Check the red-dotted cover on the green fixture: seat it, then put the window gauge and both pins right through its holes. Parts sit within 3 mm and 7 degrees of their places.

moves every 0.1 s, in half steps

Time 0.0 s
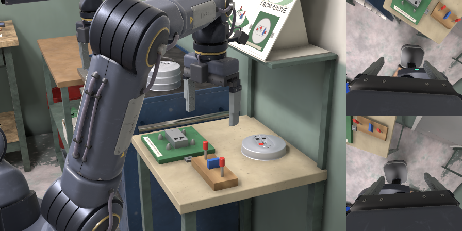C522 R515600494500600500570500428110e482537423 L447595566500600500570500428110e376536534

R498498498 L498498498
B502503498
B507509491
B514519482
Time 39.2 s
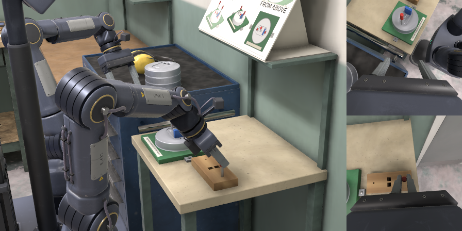C522 R527654544554582519534500406013e455578472 L457635643534587464427500431080e388577603

hold
hold
R500490500
R500480500
R498470500
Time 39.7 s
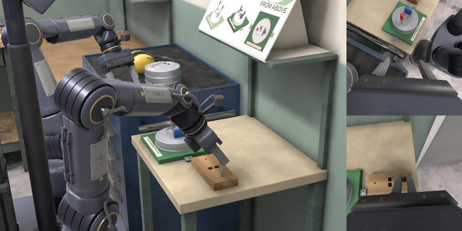C522 R527651544554582519534500406012e455578471 L457635643534587464427500431080e388577603

R496464500
R489454515
R481446534
R467452557
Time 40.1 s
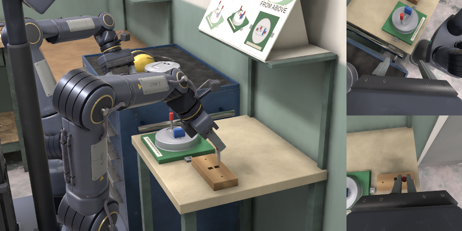C522 R524642549554582519534500406012e454578471 L457634643534587464427500431080e388577603

R459464576
R452484593
R447498599
R445506604
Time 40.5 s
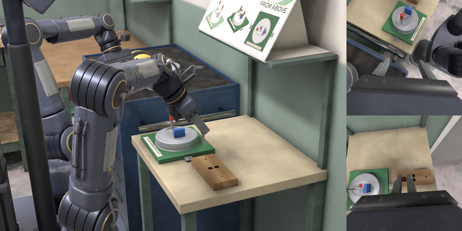C522 R514639568554582519533499406012e460576481 L457635643534587464427500431080e388577603

R445508602
R449510599502498500500
R452512591
R459512578
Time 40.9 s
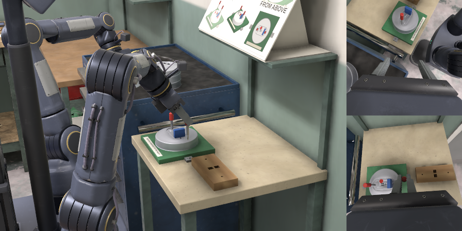C522 R504642588554582519534500406012e464576499 L457635643534587464427500431080e388577603

R468510561
R478508540
R486504525
R493500511
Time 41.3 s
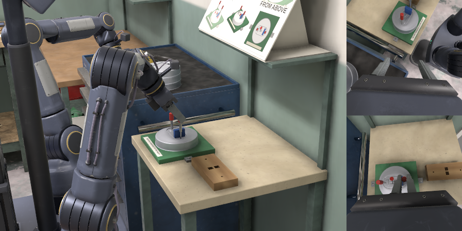C522 R500643596554582520534500406012e465576508 L457635643534587464427500431080e388577603

hold
hold
R500500496
hold
R502500496
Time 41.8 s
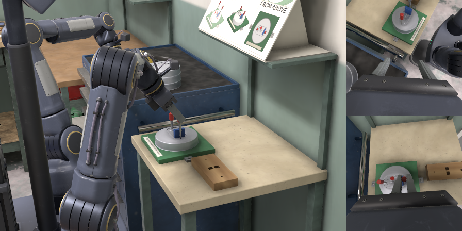C522 R500643596554582520534500406012e465576509 L457635643534587464427500431080e388577603

R501502494
R501506494
R500512496
R500516498
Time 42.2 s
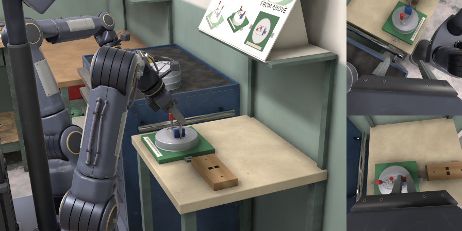C522 R501645596554582520534500406012e465577508 L457635643534587464427500431080e388577603

R500518498
R500518498
R500516498
R500510498
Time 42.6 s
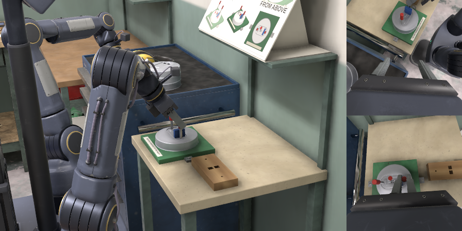C522 R501649596554582520534500406012e465577510 L457635643534587464427500431080e388577603

hold
hold
R500500498500500500516
hold
hold
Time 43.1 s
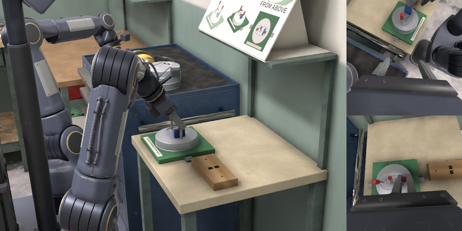C522 R501649596554582520534500406016e465577510 L457635643534587464427500431080e388577603

hold
hold
hold
R494494497
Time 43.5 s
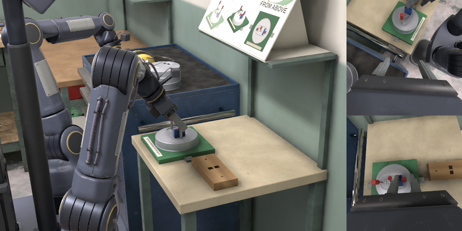C522 R501649596554582520534500406028e465577510 L457635643534587464427500431080e388577603

R489486495
R477476492498500502500
R461464490497500506500
R443456491497500510540
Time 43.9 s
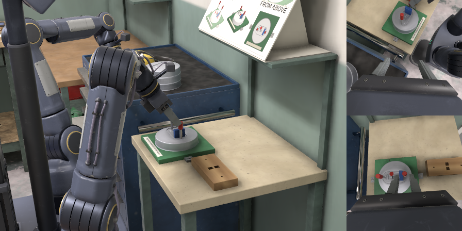C522 R495644595552584519534500406028e464576508 L457635643534587464427500431080e388577603

R429450493496500516540
R423450495494500519540
R428452499494500517540
R442460499495502513536
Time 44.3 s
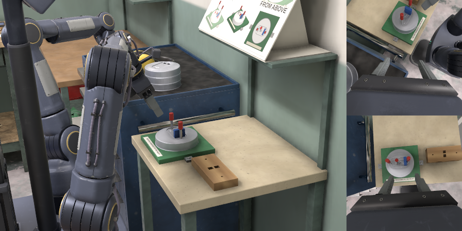C522 R480634594541590515534500406066e461576507 L457635643534587464427500431080e388577603

R458472500497500508500
R478486498499500506500
R490494499
hold
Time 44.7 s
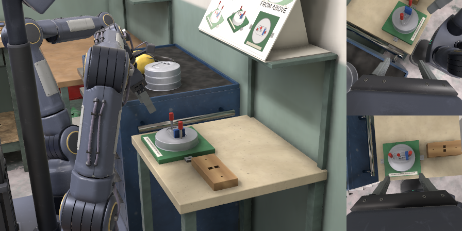C522 R476631594538591514534500406080e461576508 L457635643534587464427500431080e388577603

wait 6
R500498496
hold
R500500496
hold
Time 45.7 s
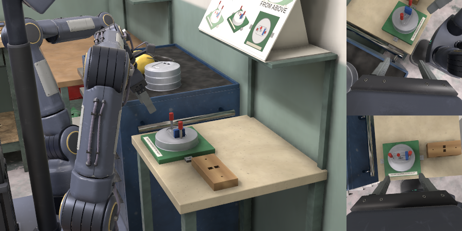C522 R476631594538591514534500406080e461576508 L457635643534587464427500431080e388577603

hold
hold
hold
hold
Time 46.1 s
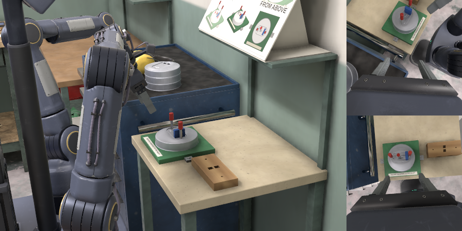C522 R476631594538591514534500406080e461576508 L457635643534587464427500431080e388577603

hold
hold
hold
hold
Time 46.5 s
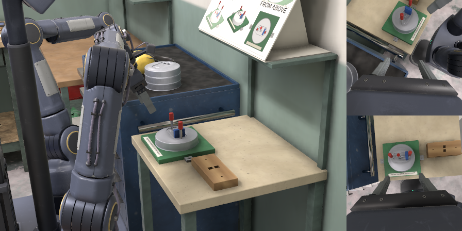C522 R476631594538591514534500406080e461576508 L457635643534587464427500431080e388577603

done
